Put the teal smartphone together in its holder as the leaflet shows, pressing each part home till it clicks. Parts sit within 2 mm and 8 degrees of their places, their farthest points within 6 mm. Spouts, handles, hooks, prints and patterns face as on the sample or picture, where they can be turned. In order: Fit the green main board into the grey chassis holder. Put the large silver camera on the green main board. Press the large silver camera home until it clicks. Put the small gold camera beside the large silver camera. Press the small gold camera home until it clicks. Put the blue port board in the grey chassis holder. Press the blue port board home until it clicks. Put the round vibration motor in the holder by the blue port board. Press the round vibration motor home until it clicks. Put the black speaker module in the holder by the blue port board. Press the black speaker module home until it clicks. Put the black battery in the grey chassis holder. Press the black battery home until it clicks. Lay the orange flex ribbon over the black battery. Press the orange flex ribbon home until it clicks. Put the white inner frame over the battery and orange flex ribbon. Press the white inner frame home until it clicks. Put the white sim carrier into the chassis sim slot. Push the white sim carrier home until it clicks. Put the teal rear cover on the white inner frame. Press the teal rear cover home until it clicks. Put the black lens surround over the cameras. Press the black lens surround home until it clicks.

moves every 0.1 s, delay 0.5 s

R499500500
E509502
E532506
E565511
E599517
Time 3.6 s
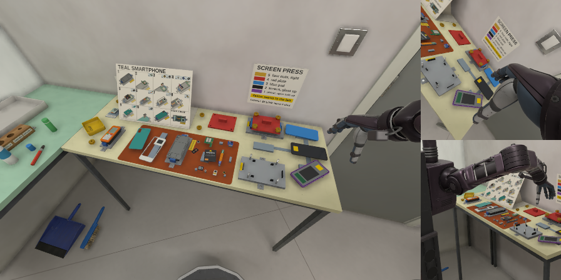C548 R585587327500600500494500600081t513490603i518589604m503590605r489590602l476588586e611523244 E497548

E623521
E635523
E632523
E616520
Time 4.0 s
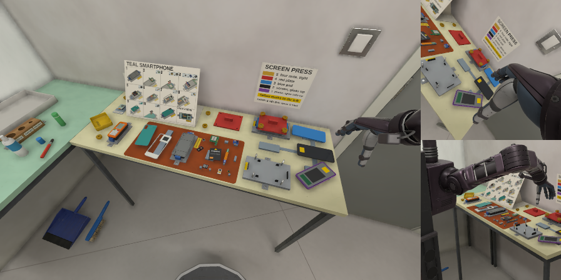C549 R595587317500600500505500600081t513490603i518589604m503590605r489590602l476588586e612523232 E503549

E586515
hold
hold
hold
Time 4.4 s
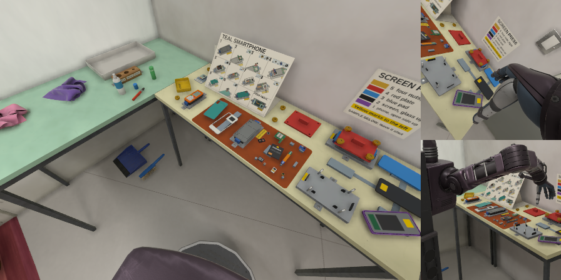C553 R624585266500600500550500587081t513490603i518589604m503590605r489590602l476588586e599521183 E530554

hold
hold
hold
hold
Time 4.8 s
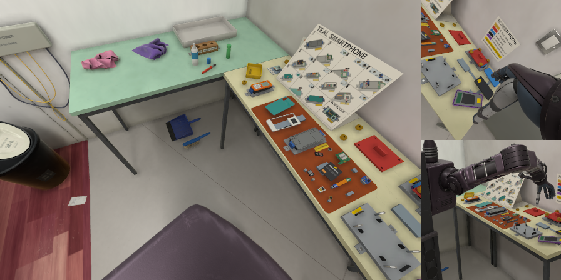C557 R627584221500600500577500564081t513490603i518589604m503590605r489590602l476588586e575520152 E551557

B500501500
B502506497
B504515493
B507525488
B509534484
B511542481
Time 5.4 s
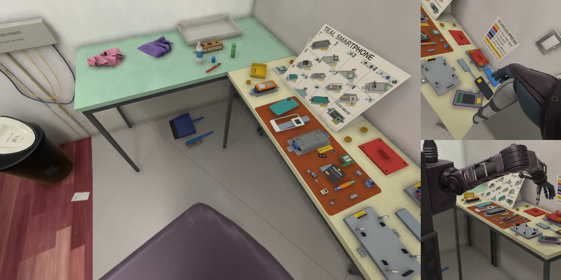C557 R627584220500600500578500563081t513490603i518589604m503590605r489590602l476588586e574520151 E551557

B513549478
B516555475
B517560472
B518563470
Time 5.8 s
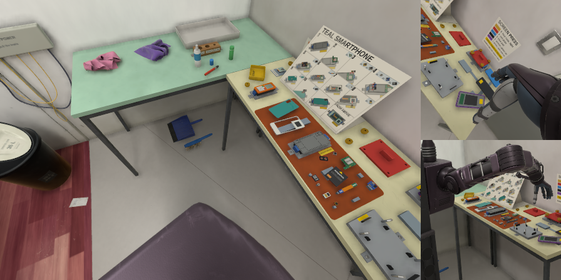C557 R626584220500600500578500563081t513490603i518589604m503590605r489590602l476588586e575520151 E551557

B519566469
B519567469
B518565470
B518563471
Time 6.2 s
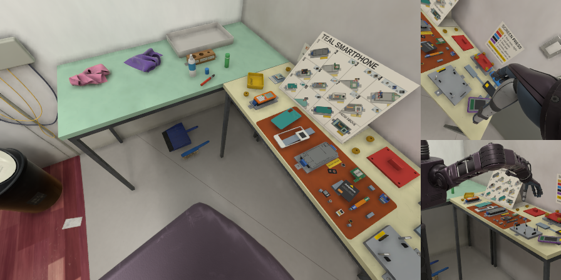C557 R627584220500600500578500563081t513490603i518589604m503590605r489590602l476588586e574520151 E551557

B517560472
B515556474
B513549477
B512542481
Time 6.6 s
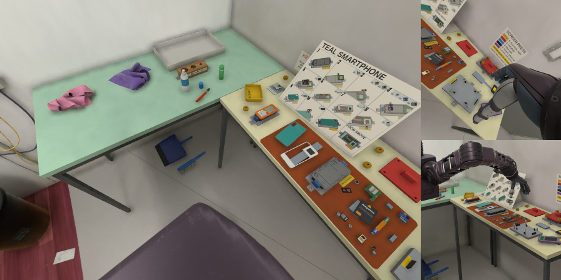C557 R627584220500600500578500563081t513490603i518589604m503590605r489590602l476588586e577520148 E551557

B510534484
B507526488
B504516492
B502507497
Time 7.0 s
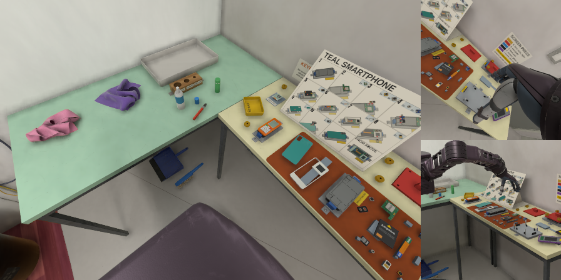C557 R627584219500600500578500563081t513490603i518589604m503590605r489590602l476588586e576520149 E551557

hold
hold
hold
hold
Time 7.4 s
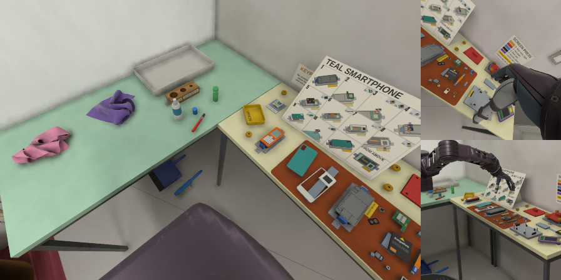C557 R627584219500600500578500563081t513490603i518589604m503590605r489590602l476588586e575520150 E551557

hold
hold
hold
E495499
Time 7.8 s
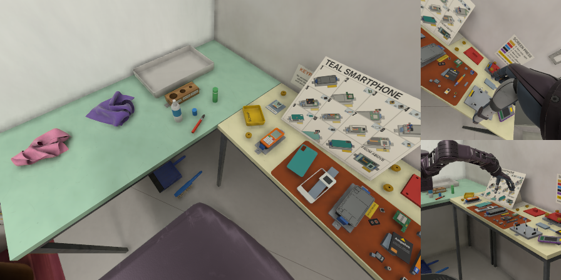C557 R627585220500600500578500563081t513490603i518589604m503590605r489590602l476588586e574520151 E551557

E476497
E446493
E413489
E383486
E362484
E350482
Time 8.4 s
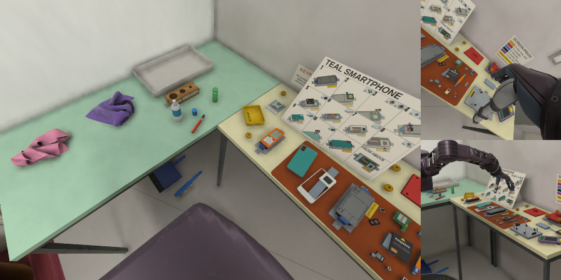C557 R627584221500600500577500564081t513490603i518589604m503590605r489590602l476588586e575520152 E551557

E351482
E362483
E384486
E415490
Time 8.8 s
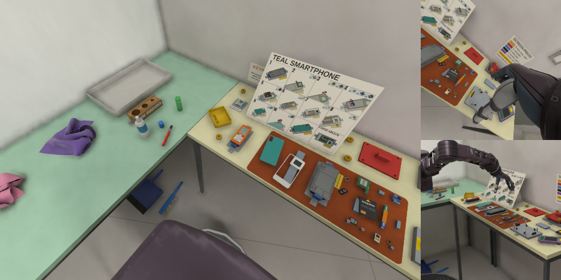C555 R625585259500600500555500584081t513490603i518589604m503590605r489590602l476588586e596521177 E533555

E450494
hold
hold
hold
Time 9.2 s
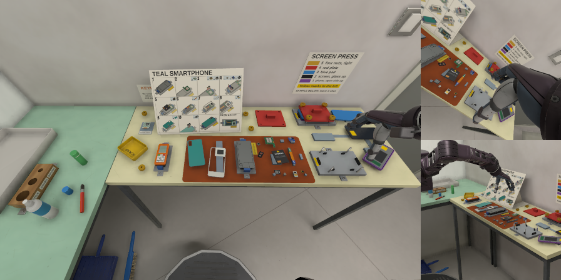C551 R586586327500600500494500600081t513490603i518589604m503590605r489590602l476588586e611522244 E497551

hold
hold
hold
hold
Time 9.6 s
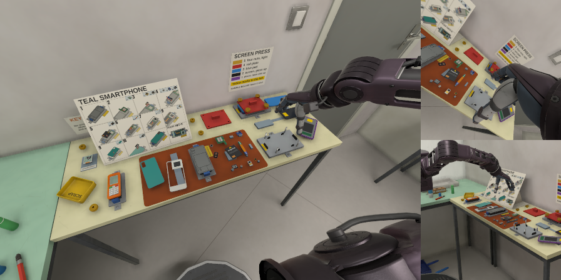C549 R555587347500600500466500594081t513490603i518589604m503590605r489590602l476588586e603523275 E480549

Ri499500500m500493500r500498500
Ri497500500m500474495r500479500l501492504
Ri496500500m501455478r501453487l503466504
Ri496500500m502456461r502449465l506447487
Rm501473463r502465454l505455465
Rr501489467l503477462
Rr501498485l500496475
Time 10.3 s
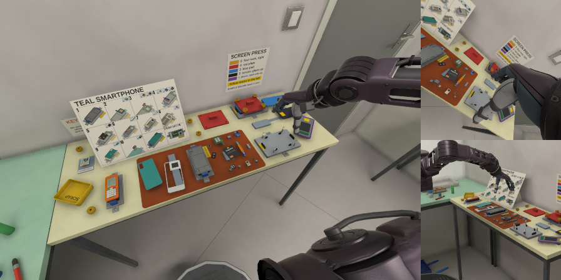C549 R554587348500600500465500594081t513490603i517589604m503586605r489589602l476588586e603523276 E480549

Rm500499497r500500496l500500493
Rl501500498
R500501500r500500498l501500498
R502504500500501501500r500500499e504509499
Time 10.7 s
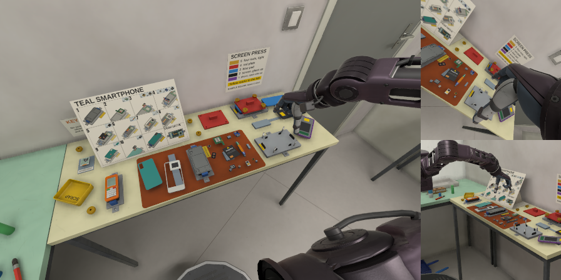C549 R554587348500600500465500594061t513490603i513588604m505538567r491534564l482533567e603523276 E480549

R503508500500502502500e509521498
R503514501499503503500e511531500
R499518502498502504500e511537502
R492522503498500504500e508543507
R482523506498498503500e503547515
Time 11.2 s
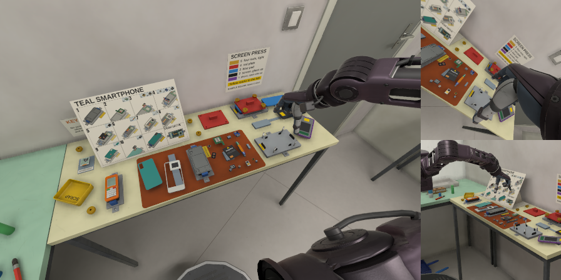C549 R554587348500600500465500594060t513489603i513588604m505537562r492534556l482532551e603524276 E480549

R472522508499496502500e498545522
R464519509499494500500e491543527
R459514510500492499500e485536532
R457507510501491497500e482525532
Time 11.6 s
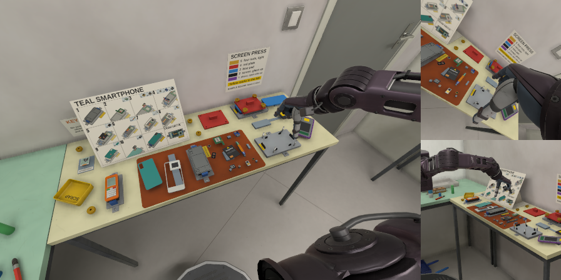C548 R555592348495600499468500595060t513489603i513588604m505537562r492534556l482533550e607534276 E480549

R459501509503491496500e479516531
R464498507503492496500e481511526
R473497505503494496500e483505521
R482497503503496497500
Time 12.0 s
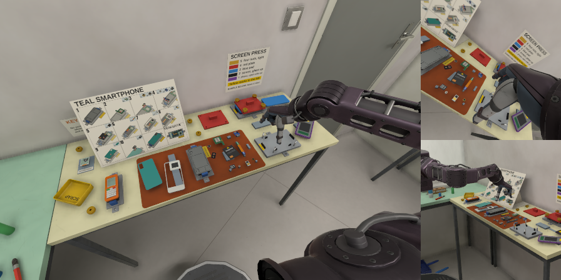C549 R545602351492600496463501593060t513489603i513588604m505537562r492534556l482533550e605554285 E480549

R492498501
hold
hold
hold
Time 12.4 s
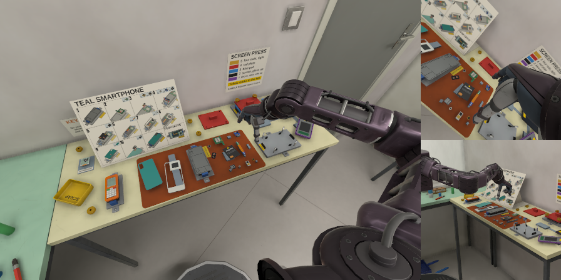C549 R527603355498600498450501587060t513489603i513588604m505537562r492534556l482533550e595562300 E480549

hold
hold
R498499499
hold
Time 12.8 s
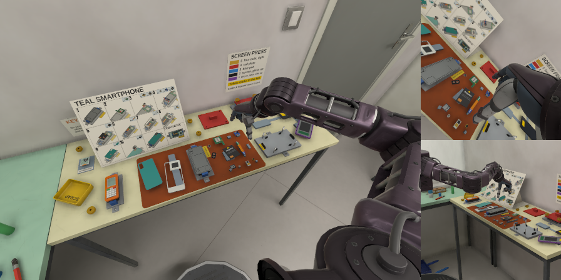C549 R524603356500600500448500586060t513489603i513588604m505536562r492534556l482533550e594563301 E480549

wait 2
Rt500506501i500494501
Rt500510499i500488495
Rt500511496i500488492
Rt500513489i500491489
Rt500512488i500492489
Rt500512490i500490493
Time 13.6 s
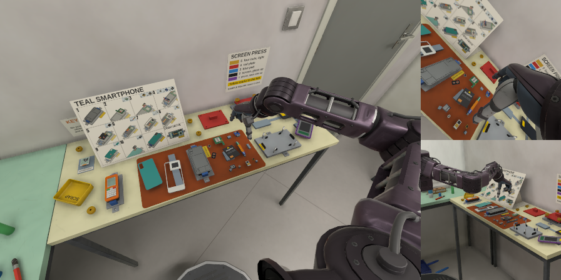C549 R524603356500600500448500586060t513489603i513588604m505537562r492534556l482533550e594563301 E480549

Rt500504498i500500499
Rt500506500i501495499m500500499r500500499l500500499
Rt500503499i500498499m501500500r500501500
Rt501511496i502488495m500500499r500500499
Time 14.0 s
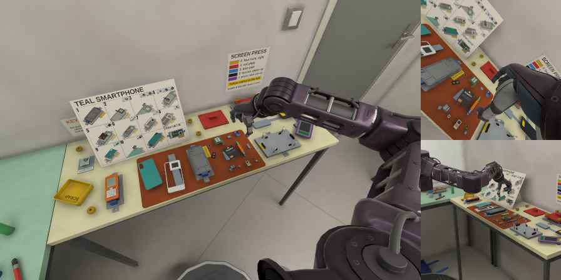C549 R524603356500600500448500586040t513502600i513573598m505536562r492534556l482533550e594563301 E480549

Rt502518493i503482492m500500497r500500497l500500498
Rt502520493i503481492l501500498
Rt500494501i499506503m500500502r500500501l500500501
Rm500500502r500500502
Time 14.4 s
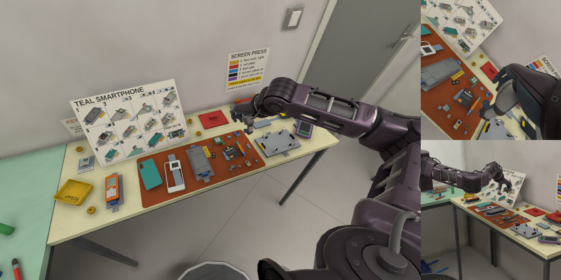C549 R524603356500600500448500586027t513512592i513568593m505537562r492534555l482533550e594563301 E480549

Rl500500501
Rm500500501r500500501l500500501
hold
R499500500t500502501i500499500
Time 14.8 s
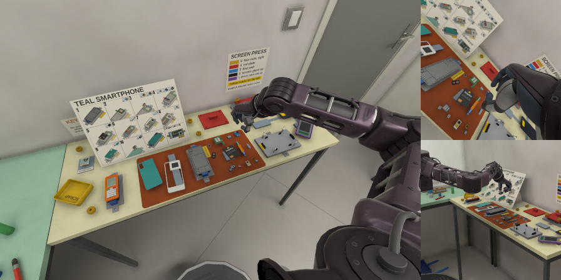C549 R524603356500600500449500586001t514529587i516549586m505536559r492534553l482533548e594563301 E480549

R498504502t500506499i501493498m500500499r500500499l500501499
R495509505500501500500t500503500i500497500m500501500r500500501l500501500
R491516511500503500500t500508498i501492498m500500499r500500499l500500499
R487524517500504500500t500499501i500501501m500500501r500500501l501500500
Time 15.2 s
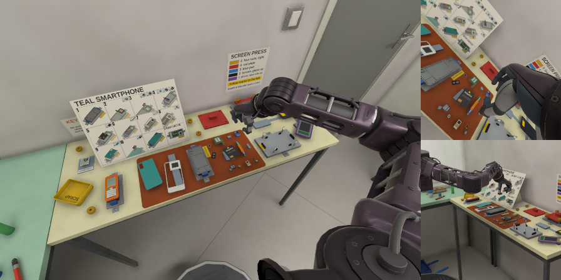C549 R524603356500600500449500586020t514517590i514562592m505536561r492534555l482532550e594563301 E480549

R485531522500505500500t500504499i501494498m500500499r500500499l501500499
R483535524500506500500t500497501i499504501m500500501r500500501l500500501
R482536525500506500500
R483535524501506499500l500500501
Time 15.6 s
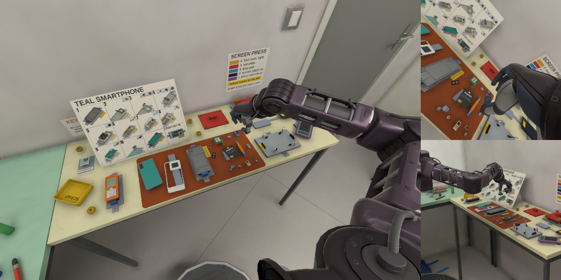C549 R523604357500600500449500586014t514520590i514558591m505536562r492534555l482533550e593564302 E480549

R484532522501505499500
R487527518501505500500e478512510
R491518513e484507507
R494510507501502500500
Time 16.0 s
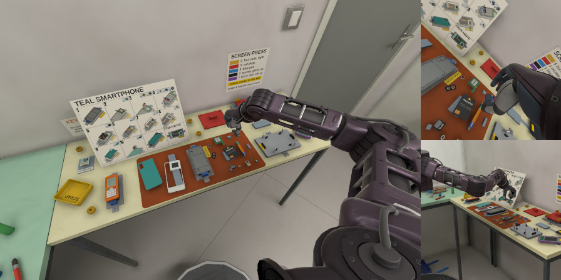C549 R518617366500600499455500589010t514523590i515555590m505537561r492534555l482533549e585571308 E480549

R497504502
hold
hold
hold
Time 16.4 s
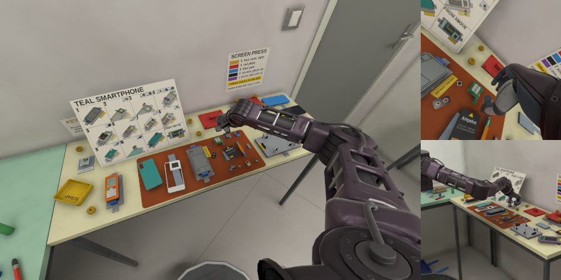C549 R511631376500600499463501593015t514520590i514559591m505537562r492534556l482533550e572579314 E480549

hold
hold
hold
R497505499
R495512499
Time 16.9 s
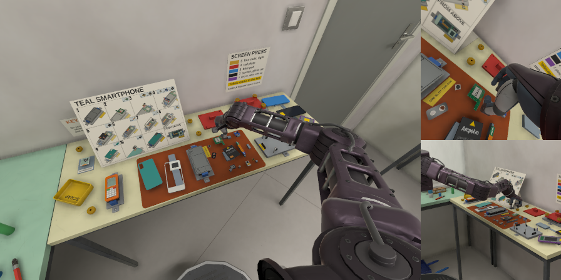C549 R510633377500600500464500593015t514520590i514559591m505537562r492534556l482533550e571580314 E480549

R494519499
R495522500
R496518499
R498511499
R500505499
R500502499
hold
